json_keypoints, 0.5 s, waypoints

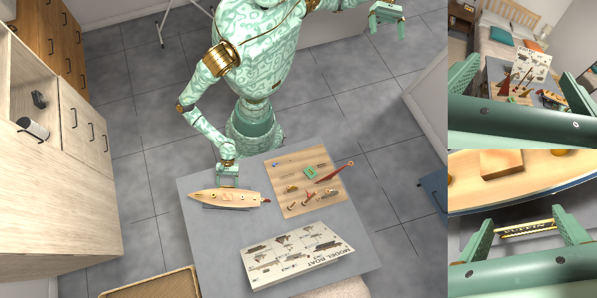R 319 -480 55, 55 -53 -64, -70 -71 -1, 79. L 386 306 570, 70 -70 -12, -66 -70 27, 110. Base. Camera 627 -636 1414, -33 19 -93, 64 76 -7
{"right": {"points": [252.5, -416.5, 132.6, 353.5, -444.7, 56.1, 284.2, -515.4, 54.7]}, "left": {"points": [301.8, 390.2, 584.5, 343.3, 260.2, 587.3, 428.5, 351.7, 551.9]}, "base": [0.0, 0.0, 0.000]}

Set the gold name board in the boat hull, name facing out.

{"right": {"points": [253.4, -416.6, 143.5, 350.0, -448.3, 65.7, 287.7, -511.8, 65.2]}, "left": {"points": [303.1, 389.7, 584.3, 344.7, 259.8, 587.0, 429.9, 351.4, 551.4]}}
